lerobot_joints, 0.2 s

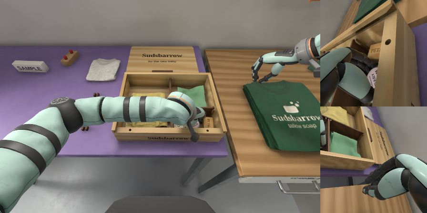R joints 64 92 -52 104 126 -62 -3, 506 -324 181, 0 0 -100, 70 71 0, 4, tips 13 31 105, 18 48 106, 3 48 105. L joints 73 19 -72 98 61 -76 67, 428 -131 21, 0 0 -100, -63 77 0, 47, tips 13 -7 105, 18 -66 106, 3 -66 106. Torso joints 220. Base. Head 0 45. Camera 153 -2 514, 59 0 -81, 0 -100 0
{"right_j1.pos": 64.2, "right_j2.pos": 91.8, "right_j3.pos": -51.6, "right_j4.pos": 104.3, "right_j5.pos": 126.3, "right_j6.pos": -62.5, "right_j7.pos": -2.7, "right_grip.pos": 5, "right_thumb_x.pos": 13.1, "right_thumb_y.pos": 31.0, "right_thumb_z.pos": 104.7, "right_index_x.pos": 18.2, "right_index_y.pos": 47.5, "right_index_z.pos": 105.7, "right_middle_x.pos": 3.4, "right_middle_y.pos": 47.7, "right_middle_z.pos": 105.4, "left_j1.pos": 73.0, "left_j2.pos": 18.6, "left_j3.pos": -71.7, "left_j4.pos": 98.2, "left_j5.pos": 61.5, "left_j6.pos": -76.3, "left_j7.pos": 67.0, "left_grip.pos": 58, "left_thumb_x.pos": 12.7, "left_thumb_y.pos": -6.8, "left_thumb_z.pos": 104.8, "left_index_x.pos": 18.1, "left_index_y.pos": -66.2, "left_index_z.pos": 105.6, "left_middle_x.pos": 3.3, "left_middle_y.pos": -66.2, "left_middle_z.pos": 105.7, "t1.pos": 220.4, "forward.pos": 0.0, "left.pos": 0.0, "turn_left.pos": 0.0, "pan.pos": 0.0, "tilt.pos": 45.0}

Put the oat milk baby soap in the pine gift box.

{"right_j1.pos": 64.2, "right_j2.pos": 91.8, "right_j3.pos": -51.6, "right_j4.pos": 104.3, "right_j5.pos": 126.3, "right_j6.pos": -62.5, "right_j7.pos": -2.8, "right_grip.pos": 5, "right_thumb_x.pos": 13.1, "right_thumb_y.pos": 30.3, "right_thumb_z.pos": 104.7, "right_index_x.pos": 18.2, "right_index_y.pos": 47.4, "right_index_z.pos": 105.7, "right_middle_x.pos": 3.3, "right_middle_y.pos": 47.6, "right_middle_z.pos": 105.5, "left_j1.pos": 73.1, "left_j2.pos": 18.6, "left_j3.pos": -71.6, "left_j4.pos": 98.2, "left_j5.pos": 61.5, "left_j6.pos": -76.3, "left_j7.pos": 67.0, "left_grip.pos": 58, "left_thumb_x.pos": 12.7, "left_thumb_y.pos": -8.9, "left_thumb_z.pos": 104.9, "left_index_x.pos": 18.0, "left_index_y.pos": -69.4, "left_index_z.pos": 105.6, "left_middle_x.pos": 3.3, "left_middle_y.pos": -68.4, "left_middle_z.pos": 105.7, "t1.pos": 220.4, "forward.pos": 0.0, "left.pos": -0.1, "turn_left.pos": 0.0, "pan.pos": 0.1, "tilt.pos": 45.0}
